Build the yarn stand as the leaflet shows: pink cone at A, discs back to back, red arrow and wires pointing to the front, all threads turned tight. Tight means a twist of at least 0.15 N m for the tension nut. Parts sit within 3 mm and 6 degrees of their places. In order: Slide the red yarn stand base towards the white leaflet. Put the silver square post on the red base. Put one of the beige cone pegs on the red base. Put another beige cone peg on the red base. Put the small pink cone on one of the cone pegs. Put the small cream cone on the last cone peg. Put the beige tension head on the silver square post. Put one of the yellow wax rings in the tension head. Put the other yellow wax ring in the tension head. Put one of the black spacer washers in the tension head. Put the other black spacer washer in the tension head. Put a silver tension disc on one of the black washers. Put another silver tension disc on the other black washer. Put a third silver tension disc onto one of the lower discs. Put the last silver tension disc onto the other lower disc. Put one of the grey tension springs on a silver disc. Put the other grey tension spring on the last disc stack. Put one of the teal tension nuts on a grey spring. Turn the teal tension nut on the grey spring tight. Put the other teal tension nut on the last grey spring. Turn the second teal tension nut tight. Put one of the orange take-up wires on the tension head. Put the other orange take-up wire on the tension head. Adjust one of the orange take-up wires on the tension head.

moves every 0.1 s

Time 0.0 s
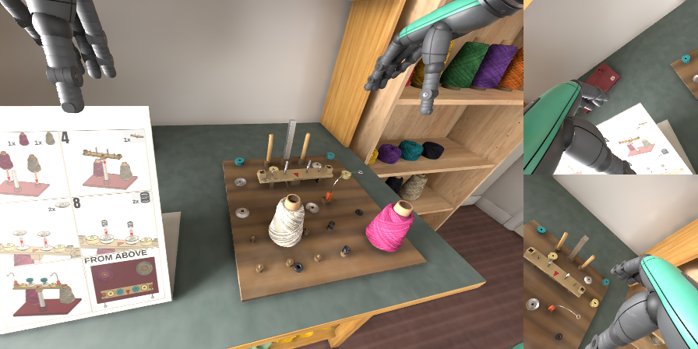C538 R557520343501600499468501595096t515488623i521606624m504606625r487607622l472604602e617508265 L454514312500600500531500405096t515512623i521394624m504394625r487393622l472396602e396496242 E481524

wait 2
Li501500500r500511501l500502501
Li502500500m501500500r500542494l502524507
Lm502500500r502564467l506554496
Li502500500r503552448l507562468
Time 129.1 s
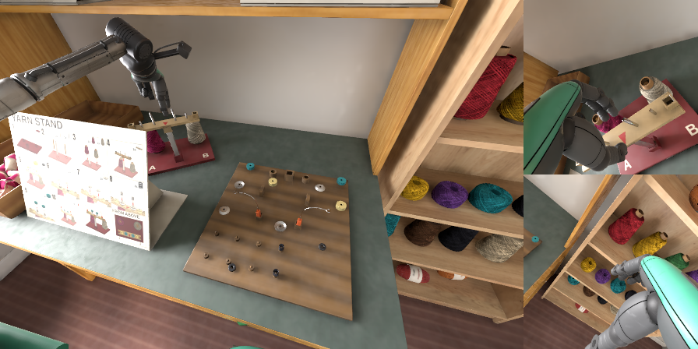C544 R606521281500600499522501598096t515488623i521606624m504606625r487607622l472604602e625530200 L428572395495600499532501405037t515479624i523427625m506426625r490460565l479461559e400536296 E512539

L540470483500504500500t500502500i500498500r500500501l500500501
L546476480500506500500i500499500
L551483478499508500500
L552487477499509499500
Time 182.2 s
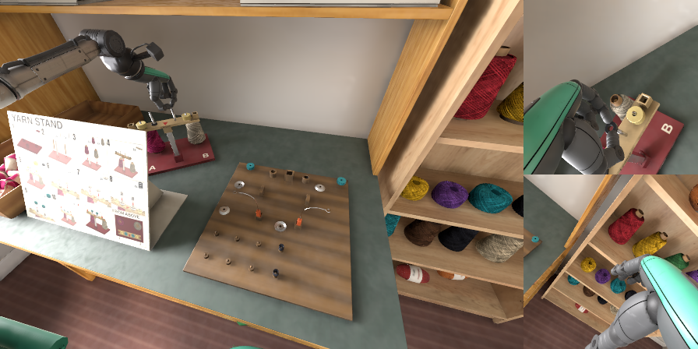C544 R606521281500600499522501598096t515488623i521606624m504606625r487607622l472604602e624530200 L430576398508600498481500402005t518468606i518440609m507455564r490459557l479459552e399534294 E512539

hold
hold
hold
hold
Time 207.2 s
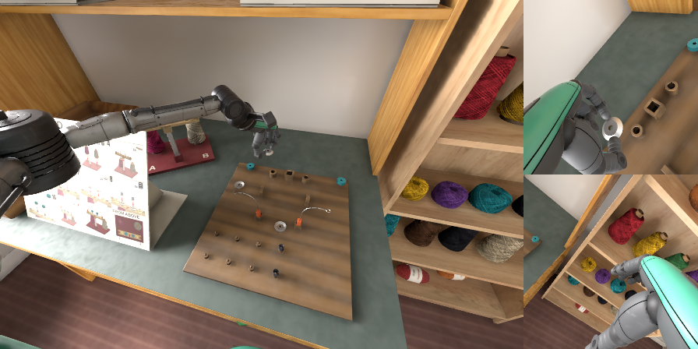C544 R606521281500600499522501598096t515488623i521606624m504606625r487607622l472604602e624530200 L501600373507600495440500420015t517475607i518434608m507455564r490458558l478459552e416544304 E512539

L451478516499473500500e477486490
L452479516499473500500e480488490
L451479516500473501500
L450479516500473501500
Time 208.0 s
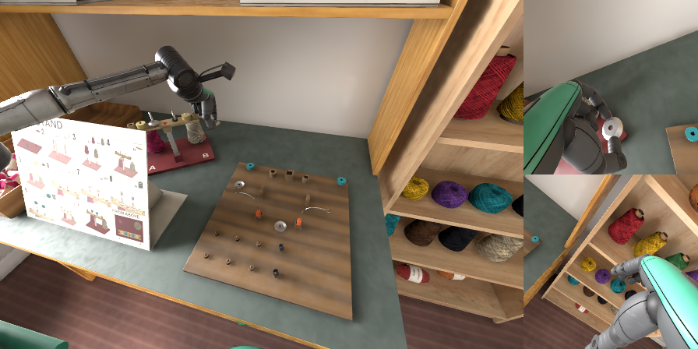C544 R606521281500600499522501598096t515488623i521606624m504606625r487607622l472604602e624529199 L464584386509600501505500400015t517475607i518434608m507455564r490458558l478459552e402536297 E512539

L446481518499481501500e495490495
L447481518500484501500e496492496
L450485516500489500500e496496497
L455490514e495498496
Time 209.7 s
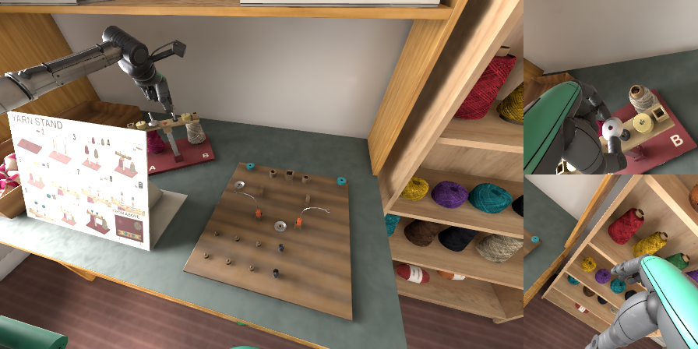C544 R606521281500600499522501598096t515488623i521606624m504606625r487607622l472604602e624530200 L430577398508600503532500405015t517475607i518434608m507455564r490458558l478459552e400534295 E512539

L500503500
L500503500
L500503500
L500504500
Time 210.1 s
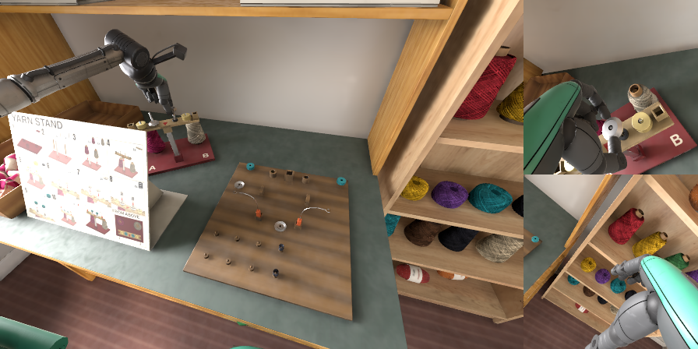C544 R606521281500600499522501598096t515488623i521606624m504606625r487607622l472604602e624530200 L430579399508600503532500405015t517475607i518434608m507455564r490458558l478459552e400534295 E512539

L500505500
L500506499
L500506499
L499506500500500499500
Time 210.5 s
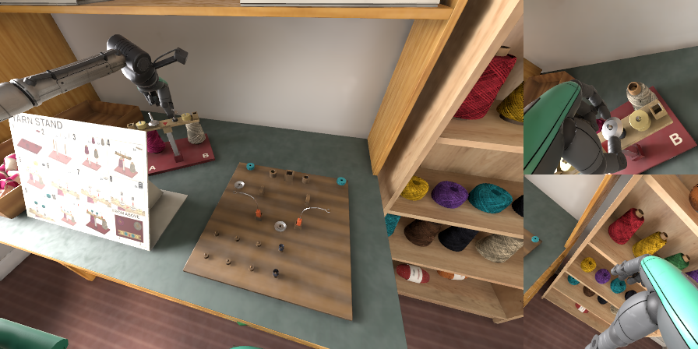C544 R606521281500600499522501598096t515488623i521606624m504606625r487607622l472604602e624530200 L430581398508600503532500405015t517475607i518434608m507455564r490458558l478459552e399535295 E512539

L499506500
L500506500501500499500
L500506500501500499500
L500506500501500498500
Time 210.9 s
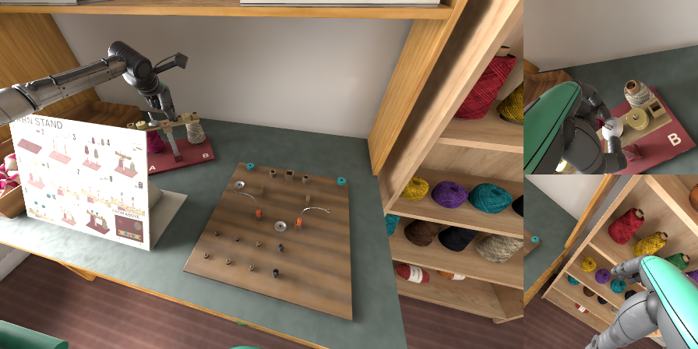C544 R606521281500600499522501598096t515488623i521606624m504606625r487607622l472604602e624530200 L430584399510599503532500405015t517475607i518434608m507455564r490458558l478459552e399536294 E512539

L500506499t498498499
L500506499
L500506500500500499500
L500506500501500498500
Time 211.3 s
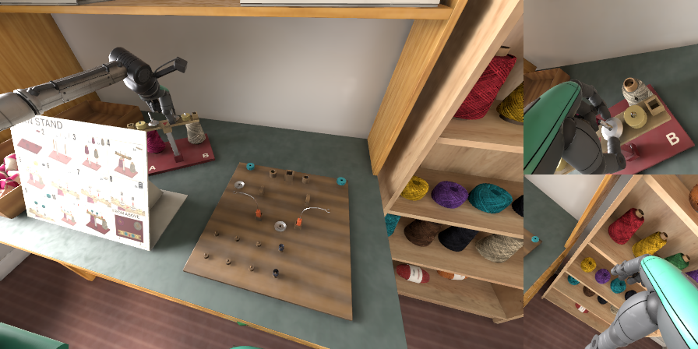C544 R606521281500600499522501598096t515488623i521606624m504606625r487607622l472604602e624530200 L430586398512599504532500405015t516475607i518434608m507455564r490458558l478459552e398537294 E512539

L500505500
Lt499499498i500504498m500500501
Lt500500499i501503499m500500502r500500501l501501501
Lm500501503r500500502l501501502
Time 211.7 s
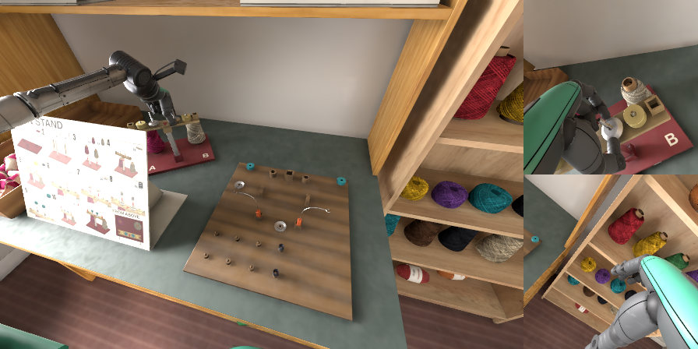C544 R606521281500600499522501598096t515488623i521606624m504606625r487607622l472604602e624530200 L430587399513599505532501405016t516475607i518434608m507455565r490458558l479459553e398538294 E512539

Li501503499
hold
Li500502499
Li500501500
Lt500501500i500499500m500500499r500500499l500500499
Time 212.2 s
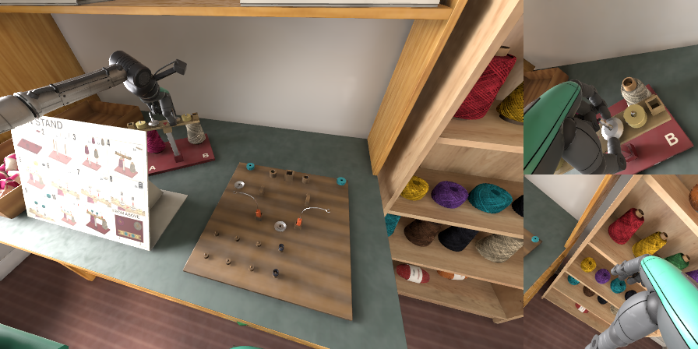C544 R606521281500600499522501598096t515488623i521606624m504606625r487607622l472604602e624530200 L430587398513599505532500405015t516476607i518434608m507456567r490458560l479460554e398538294 E512539

Lt500502500i500498500
Lt500503500i500497500
Lt499505500i499494500m500500502r500500501l500500501
Lt500505500i499493500m500500505r500500502l501501503
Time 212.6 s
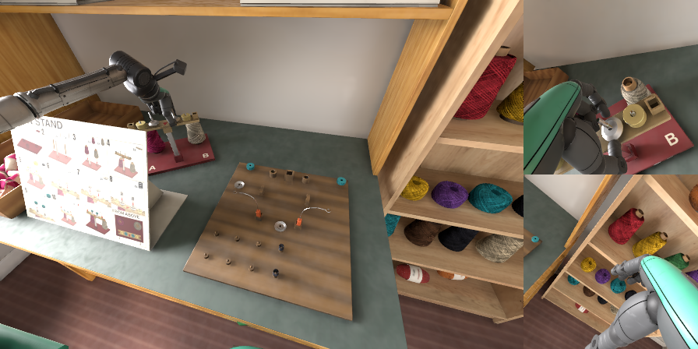C544 R606521281500600499522501598096t515488623i521606624m504606625r487607622l472604602e624530200 L430587398513599505532500405022t516480606i518429608m507456567r490458559l478460554e398538294 E512539

Lt500503500i499494500m500500506l501502503
Li499497500m500500505r500500502l501502503
Lr499500502l500501502
L500498500t500499500m499500502l500500502
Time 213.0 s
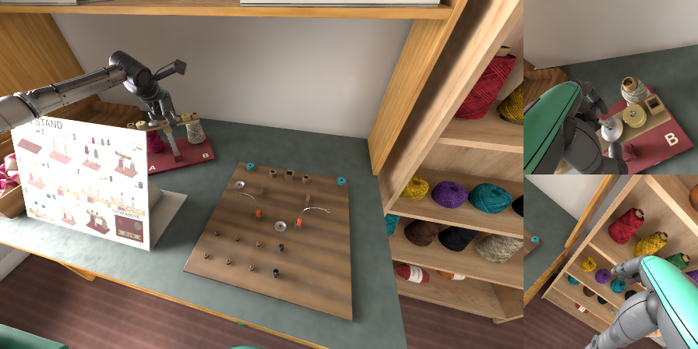C544 R606521281500600499522501598096t515488623i521606624m504606625r487607622l472604602e624530200 L430587398513599505532500405026t516482607i517425608m507457573r490459562l479462557e398538294 E512539

L500493500r500500502
L501486499r500500502l500500501
L504477497r500500502l500500501
L507471495
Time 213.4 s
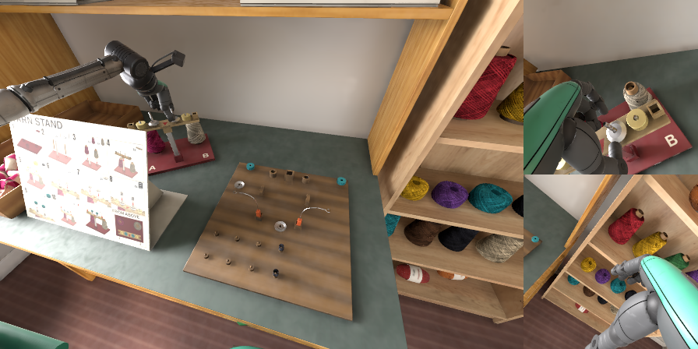C544 R606521281500600499522501598096t515488623i521606624m504606625r487607622l472604602e624530200 L430583398513599505532500405025t516481607i516425608m506457574r490459564l479462559e398537293 E512539

L513474491500502500500r500501501e498489498
L520482486499503500500r500501501
L529493480499506501500
L537503475500509501500r500500501
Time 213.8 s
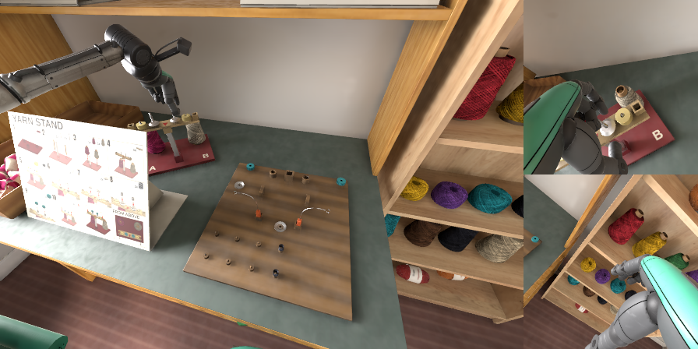C544 R606521281500600499522501598096t515488623i521606624m504606625r487607622l472604602e625530200 L440575392512599504526501404025t516481607i516425608m506457574r490460565l479461559e397534292 E512539

L541513472500512501500
L542520471499514501500
L541526471499515501500
L540530472499516501500e499505499
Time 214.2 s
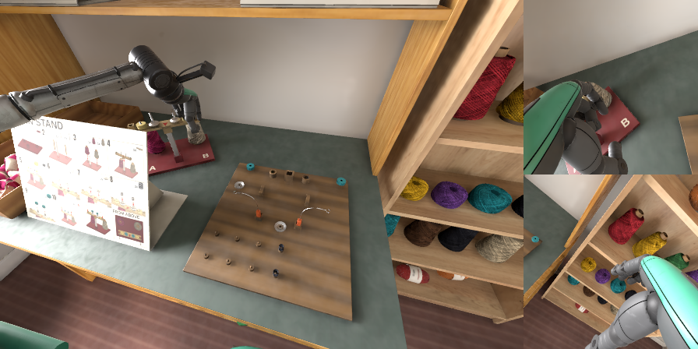C544 R606521281500600499522501598096t515488623i521606624m504606625r487607622l472604602e625530200 L456584380511599502507501400025t516481607i516425608m506457574r490459566l479461559e395537291 E512539

L538532474500516501500
L537534475500516501500
L535539476499516501500
L532541477499515501500
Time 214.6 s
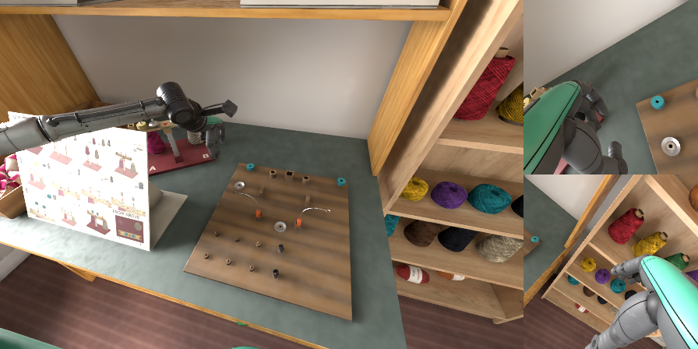C544 R606521281500600499522501598096t515488623i521606624m504606625r487607622l472604602e625531201 L470598370509600499485500401025t516481607i516425608m506457574r490459566l479461559e396540292 E512539

L529544480500513501500
L525546483500510500500e509512507
L518546487500507500500e509513506
L511541492500504500500
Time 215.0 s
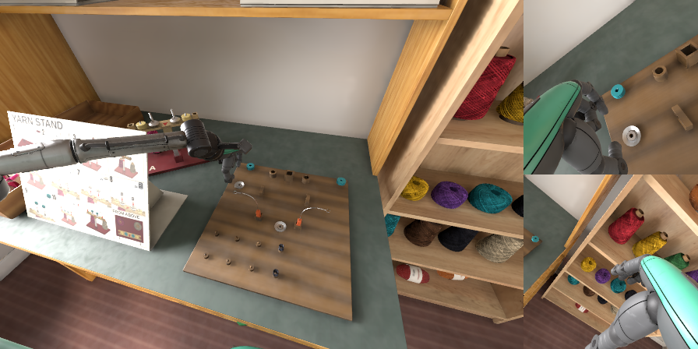C544 R606521281500600499522501598096t515488623i521606624m504606625r487607622l472604602e625530200 L479616363508600497473500404025t516481607i516425608m506457574r490459566l479461559e399545294 E512539

L506532495500502500500
L503521498
L500509500
hold
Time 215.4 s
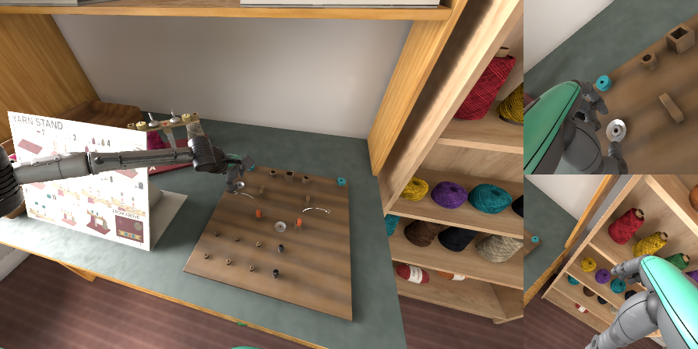C544 R606521281500600499522501598096t515488623i521606624m504606625r487607622l472604602e625531200 L480624362508600497472500404025t516481607i516425608m506457574r490459566l479461559e401549295 E512539

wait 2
L500500500
L500504500
L500508499
L500510499
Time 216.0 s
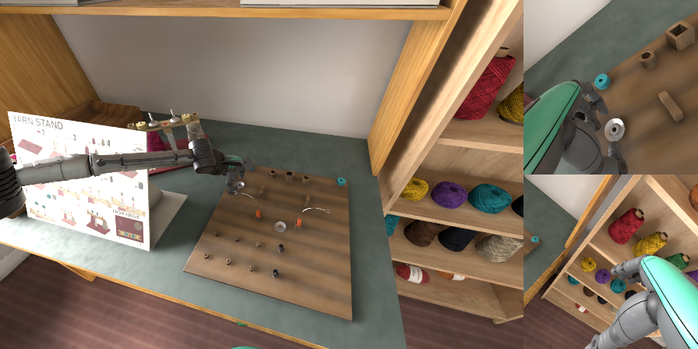C544 R606521281500600499522501598096t515488623i521606624m504606625r487607622l472604602e625531201 L480626362508600497472500404025t516481607i516425608m506457574r490459566l479461559e401550295 E512539

L500510500
L500506500
hold
L500500500
Lt500498500i500503500
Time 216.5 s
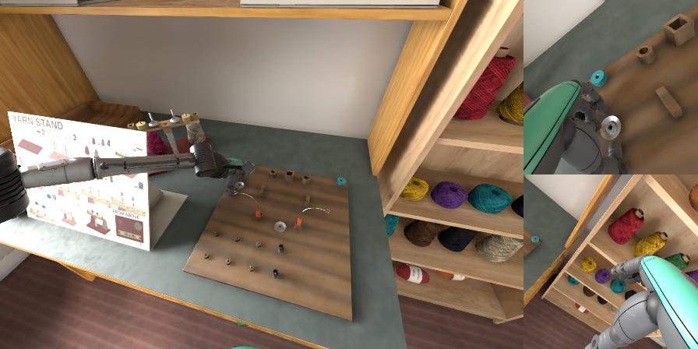C544 R606521281500600499522501598096t515488623i521606624m504606625r487607622l472604602e625531200 L480628362508600497472500404025t516481607i516425608m506457574r490459566l479461559e402551295 E512539

Lt501496500i501505500
Lt501496500i501505500
Li501505500
Li500505500
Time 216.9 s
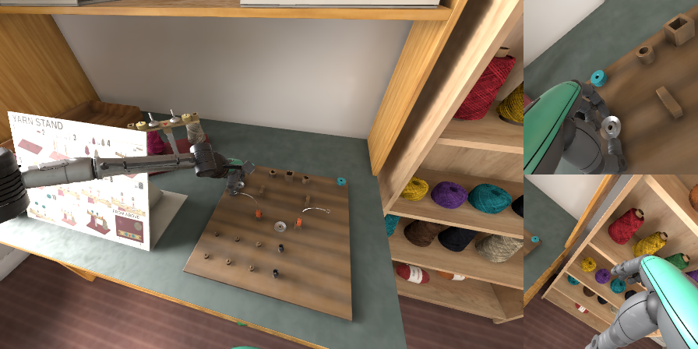C544 R606521281500600499522501598096t515488623i521606624m504606625r487607622l472604602e625531200 L480628362508600497472500404018t517477607i517431608m506457574r490459566l479461559e402551295 E512539

Lt500497500i500505500
Lt500497500i500505500
Lt500499500i500501500
Lt500499499i501503499m500500499r500500499l500499500
Lt500497498i501504497m501500497r500500497l501499498
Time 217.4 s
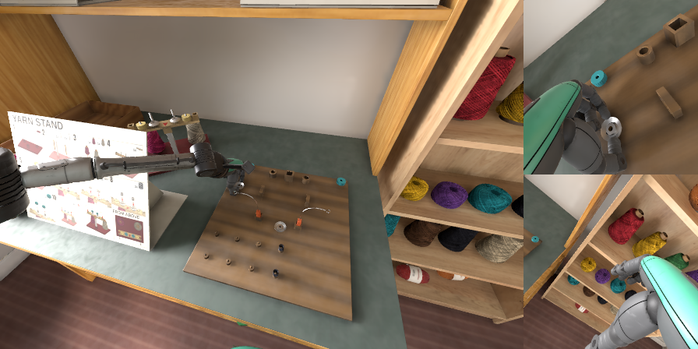C544 R606521281500600499522501598096t515488623i521606624m504606625r487607622l472604602e625531201 L480628362508600497472500404015t517476607i518434608m506457573r490459566l478461559e402551295 E512539

Li501504498
Lt500496499i500505498m500500497r500500497l501500497
Lt500497499m500500497r500500497
Lm500500497l500500498
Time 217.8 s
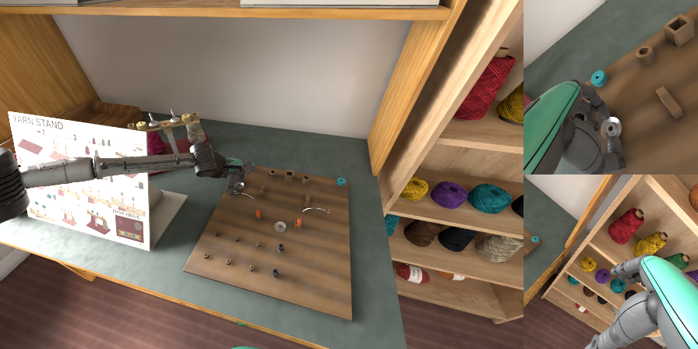C544 R606521281500600499522501598096t515488623i521606624m504606625r487607622l472604602e625531201 L480628362508600497472500404014t517474607i517434608m506457569r490459562l479461556e402551295 E512539

Lm500500497r500500497l500500498
hold
L500498500m500500497r500499497l500499498
L500494500
L499486501
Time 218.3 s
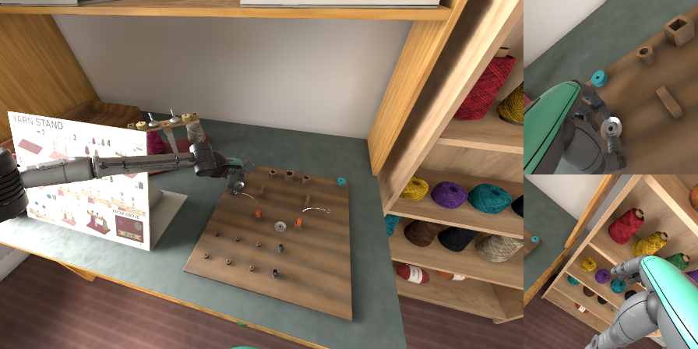C544 R606521281500600499522501598096t515488623i521606624m504606625r487607622l472604602e625531201 L480627362508600497472500404014t517474607i517434608m506457566r490459558l479460553e402551295 E512539

L498477501m500499499r500499499l500499499
L493467503500499500500
L485458507500497500500e488481494
L477454511500493500500e487481492
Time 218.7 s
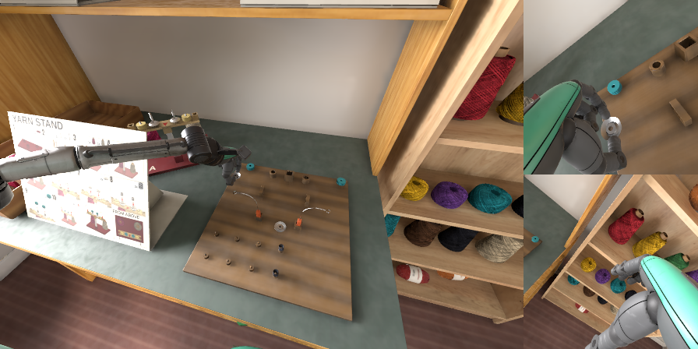C544 R606521281500600499522501598096t515488623i521606624m504606625r487607622l472604602e624530200 L477615364508600498473500404014t517474607i517434608m506456565r490458558l478459552e398546293 E512539

L470455514500490500500e486482490
L464459516500488500500
L461463518500487500500
L459466518500486500500
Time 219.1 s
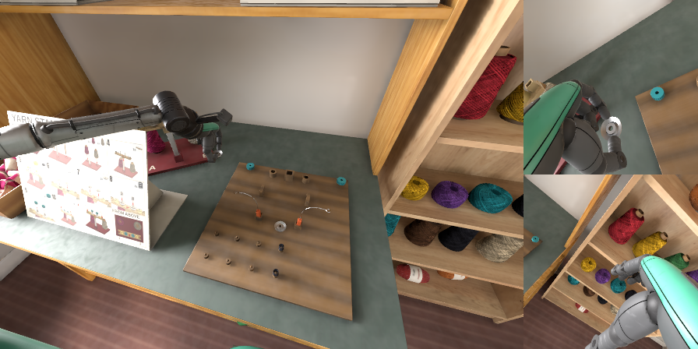C544 R606521281500600499522501598096t515488623i521606624m504606625r487607622l472604602e624529199 L464598370508600500489500401014t518474607i517434608m506456565r490458558l478459552e393540289 E512539

L458468519500485500500
L455470520500484501500
L455471521500484501500
L454473521500485500500e498491498
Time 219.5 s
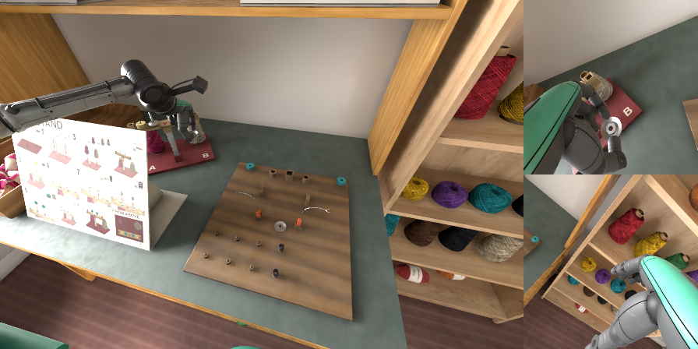C544 R606521281500600499522501598096t515488623i521606624m504606625r487607622l472604602e624529199 L449587377508600501507501400014t518474607i517434608m506456565r490458558l478459552e390537287 E512539

L454475521500486500500e500491500
L452478521500488501500e501493501
L452480522500490501500e502495502
L455484521500492501500e502496501
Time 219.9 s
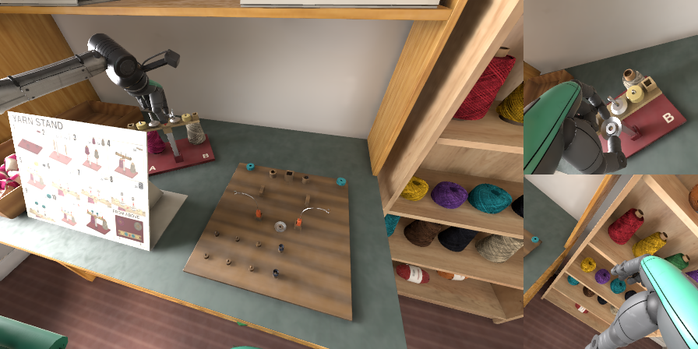C544 R606521281500600500522500598096t515488623i521606624m504606625r487607622l472604602e625530200 L430578386507600502525500403014t518474607i517434608m506456565r490458558l478459552e390534287 E512539

Re500500500 L461489518
L471496513501498500500
L482502508
L492506503
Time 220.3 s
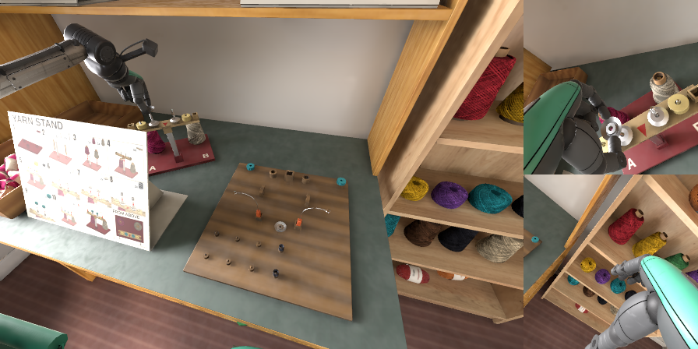C544 R606521281500600500522500598096t515488623i521606624m504606625r487607622l472604602e625530200 L416575393508600503531500405014t518474607i517434608m506456565r490458558l478459552e391534287 E512539

hold
hold
hold
hold
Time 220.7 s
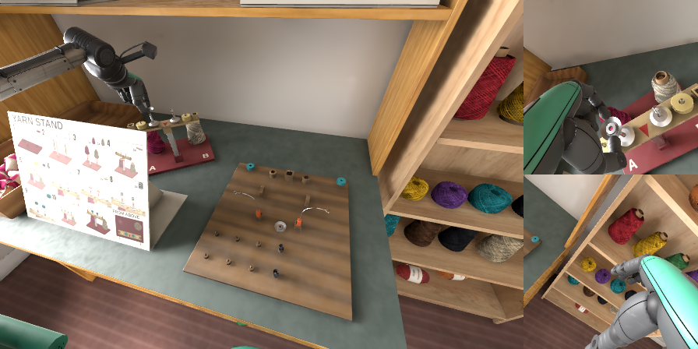C544 R606521281500600499522501598096t515488623i521606624m504606625r487607622l472604602e625530200 L415576393507600503531501405014t518474607i517434608m506456565r490458558l478459552e391534287 E512539

L500500500499500500500
L500501500499500499500
L501502500
L501503500
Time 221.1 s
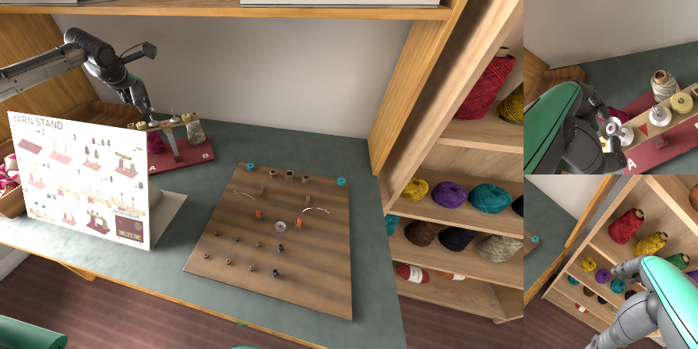C544 R606521281500600499522501598096t515488623i521606624m504606625r487607622l472604602e625530200 L415577393508600502531500405014t518474607i517434608m506456565r490458558l478459552e392534288 E512539

L500503500
L500503500
L500503499
L500503499
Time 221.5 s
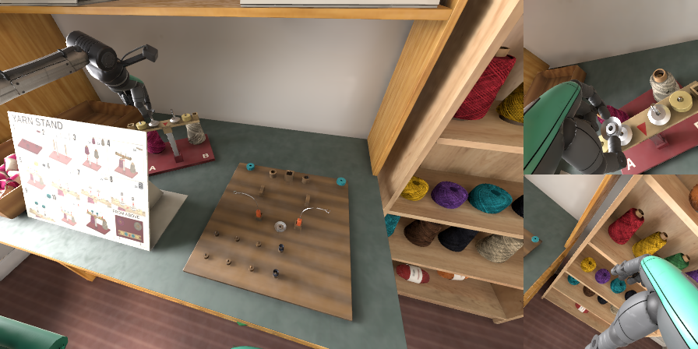C544 R606521281500600499522501598096t515488623i521606624m504606625r487607622l472604602e625530200 L415578393508600502531500405014t518474607i517434608m506456565r490458558l478459552e391535288 E512539

L500504500
L500505500
L500506500
L500506500
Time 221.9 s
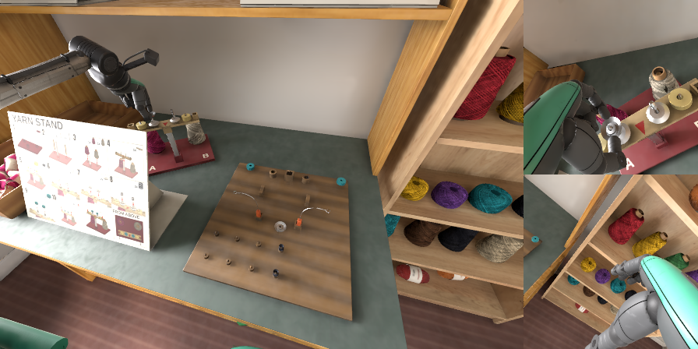C544 R606521281500600499522501598096t515488623i521606624m504606625r487607622l472604602e625530200 L415580393508600502531500405014t518474607i517434608m506456565r490458558l478459552e391535287 E512539

L500506500500500499500
L500506500
L499506500501500498500
L500506500
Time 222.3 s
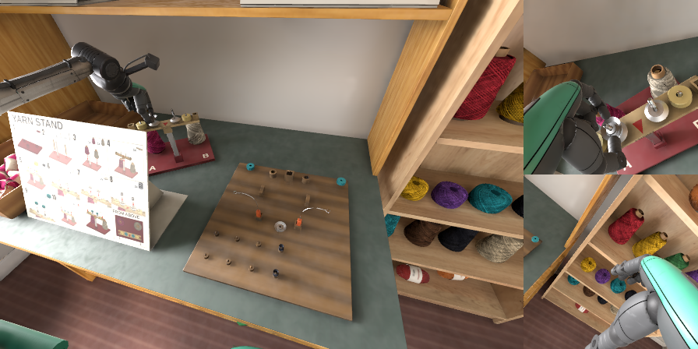C544 R606521281500600499522501598096t515488623i521606624m504606625r487607622l472604602e625530200 L415583393510599503531500405014t518474607i517434608m506456565r490458558l478459552e391536287 E512539

L500505499501500498500
L500505499
L499506500500500498500
L500505500500500499500
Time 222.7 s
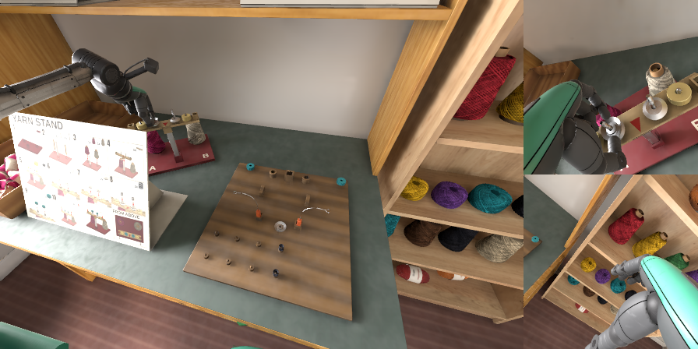C544 R606521281500600499522501598096t515488623i521606624m504606625r487607622l472604602e625530200 L415585393512599503531499405014t518474607i517434608m506456565r490458558l478459552e391537287 E512539

hold
hold
Lt499498499i501505499
Lt499499499i500502499
Lt500501500i500499500
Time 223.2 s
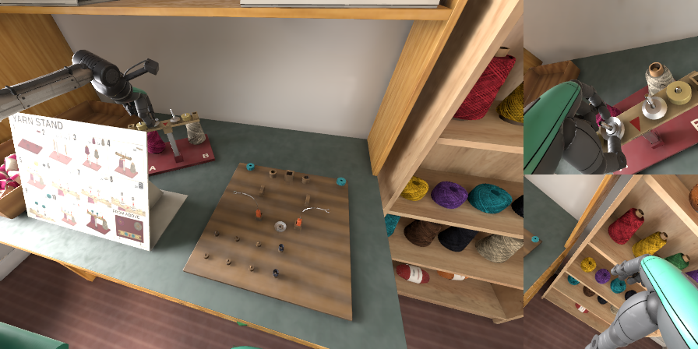C544 R606521281500600499522501598096t515488623i521606624m504606625r487607622l472604602e625530200 L415585393512599503531499405014t517474607i517434608m506456565r490458558l478459552e390537287 E512539

hold
Lt500502500i500498500
Lt500503500i500497500
Lt499505500i499496500
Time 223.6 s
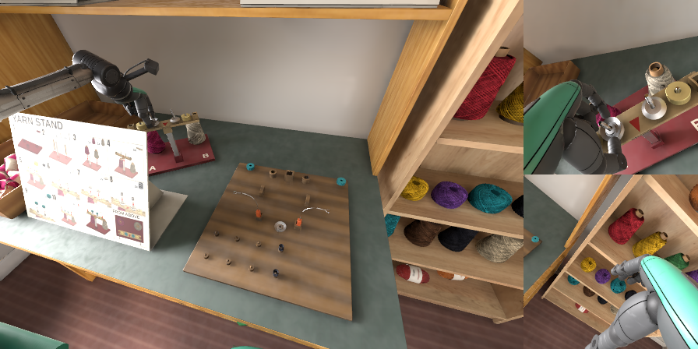C544 R606521281500600499522501598096t515488623i521606624m504606625r487607622l472604602e625530200 L415585393512599503531499405017t517476607i517432608m506456565r490458558l478459552e390537287 E512539

Lt499506500i499493500m500501504r500500502l501502502
Lt499504500m500500506l500502503
Lm500500506r500502506l500501502
Lt500499500i500499500m500500506r500501505l500500502
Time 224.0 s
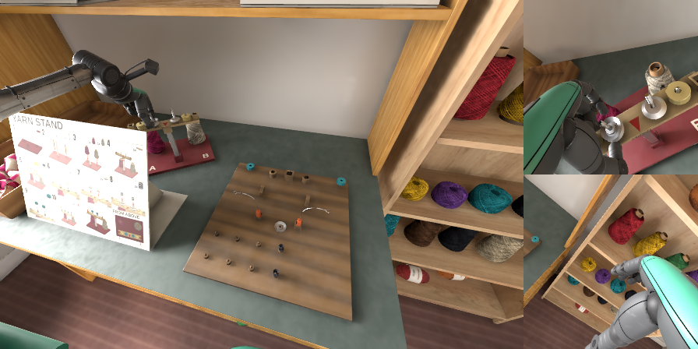C544 R606521281500600499522501598096t515488623i521606624m504606625r487607622l472604602e625530200 L415585393512599503531499405026t516482607i516425608m506456570r490459560l478461555e390537287 E512539

L500495500t500499500r500501505
L500488500l500500502
L504479497r500500502
L509474493l500500502
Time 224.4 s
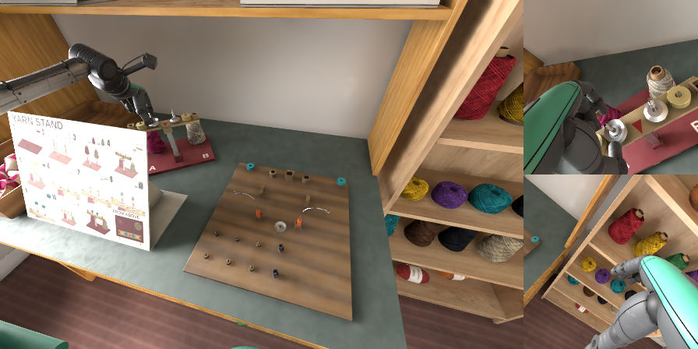C544 R606521281500600499522501598096t515488623i521606624m504606625r487607622l472604602e625530200 L416581393512599503531499405025t516481607i516425608m506456574r490460565l478460557e390536286 E512539

L519474486500501500500
L530479479500503500500l501500502
L539488472500507500500
L545496467500510500500
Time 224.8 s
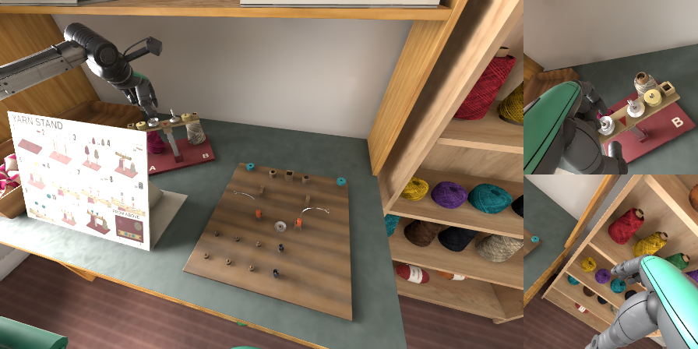C544 R606521281500600499522501598096t515488623i521606624m504606625r487607622l472604602e625530200 L424573387512599504529500404025t516481607i516425608m506456574r490459566l479461558e388535284 E512539

L549503465500513500500e493498491
L550508465499516501500
L549511465499518501500
L549515465499519500500
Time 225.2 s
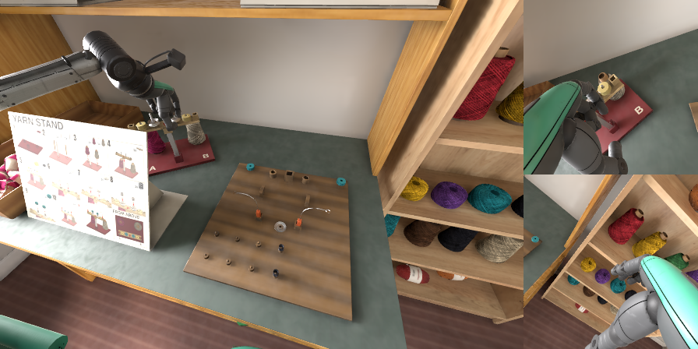C544 R606521281500600499522501598096t515488623i521606624m504606625r487607622l472604602e625531201 L445575371511599501507501400025t516481607i516425608m506456574r490459566l479460559e386535281 E512539

L549516466500520500500
L548517466500521500500
L548519466500522500500
L547521467500522501500e505502507
